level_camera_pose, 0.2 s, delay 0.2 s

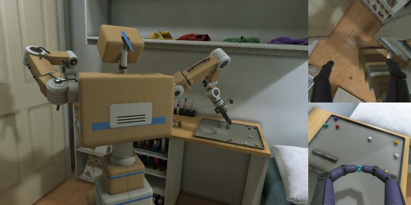R 512 444 1281, 57 82 -2, -2 -1 -100, 9, tips 0 -14 130, 0 12 131. L -494 385 1252, 0 100 0, 91 0 41, 126, tips 0 75 146, 0 -74 147. Base. Camera 521, 1 25 97, 100 -5 0
R628611570557582498498499400009t500500500i500500500 L377596563500600500591500541126t500500500i500500500 B500500500

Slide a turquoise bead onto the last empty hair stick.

R618604593552583522540500408000t500505497i500492496
